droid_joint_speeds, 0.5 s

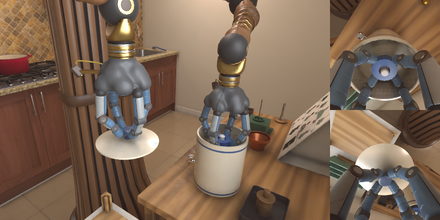R joints 46 83 -131 116 62 -58 -9, 502 -204 276, 0 0 -100, 0 100 0, 24, tips 0 -20 178, 21 1 178, 0 23 179, -23 2 179. L joints 40 52 -109 91 50 -76 -15, 581 97 176, 0 1 -100, -21 98 1, 52, tips 0 35 178, 36 0 178, 0 -37 178, -35 0 178. Torso joints 750. Base. Camera 951 -454 545, -71 59 -39, 64 77 1

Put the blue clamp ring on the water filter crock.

[0.00, 0.00, 0.00, 0.00, 0.00, 0.00, 0.00, 0.95, 0.000, 0.000, 0.000, 0.000, 0.000, 0.000, 0.000, 0.000, 0.000, 0.000, 0.000, 0.000, -0.17, 0.33, -0.29, 0.00, 0.29, 0.33, -1.78, 0.81, 0.000, 0.000, 0.000, 0.000, 0.000, 0.000, 0.000, 0.000, 0.000, 0.000, 0.000, 0.000, 0.001, 0.000, 0.000, 0.000]
